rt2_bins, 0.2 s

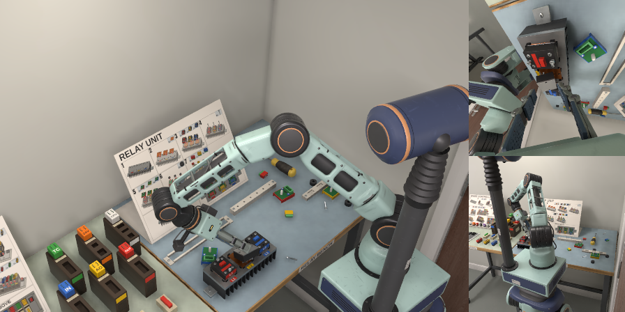R 322 271 120, -26 -64 -73, 92 6 -38, 53. Base. Camera -496 985 1382, 58 -49 -65, -62 -78 4

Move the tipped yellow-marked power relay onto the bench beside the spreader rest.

0 124 121 116 129 127 128 157 128 128 128
